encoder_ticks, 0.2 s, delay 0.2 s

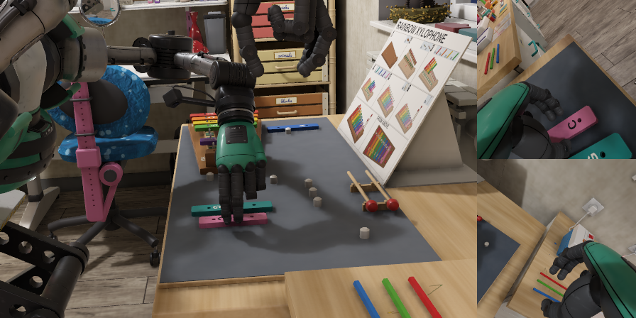R joints 126 71 -65 118 86 -97 46, 505 -261 299, 0 0 -100, 100 0 0, 36, tips 15 21 124, 24 73 125, 6 72 125, -10 40 66, -21 39 60. L joints 100 44 -85 117 94 -56 -20, 446 -10 33, 0 0 -100, 0 100 0, 34, tips 15 -22 124, 24 -72 125, 6 -72 125, -10 -40 66, -22 -39 59. Torso joints 87. Camera 434 -939 403, 3 96 -29, 100 -4 -5
3479,2852,1314,3391,3024,940,2566,36,15,21,124,24,73,125,6,72,125,-10,40,66,-21,39,60,3183,2545,1077,3382,3116,1416,1816,34,15,-22,124,24,-72,125,6,-72,125,-10,-40,66,-22,-39,59,87

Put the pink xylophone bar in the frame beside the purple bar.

3481,2850,1315,3389,3025,939,2565,36,15,22,124,24,72,125,6,72,125,-10,40,66,-21,40,60,3188,2543,1053,3380,3105,1435,1814,23,15,-31,123,24,-67,125,6,-67,124,-10,-40,63,-21,-39,58,86
